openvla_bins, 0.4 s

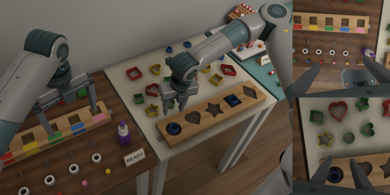R 104 47 988, -4 54 84, 97 -19 17, 53. L -211 61 735, -2 63 78, 76 -50 42, 128. Base. Camera 865, 2 -63 -78

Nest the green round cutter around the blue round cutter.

127 103 169 111 133 129 105 128 128 128 128 128 128 255 128 128 128
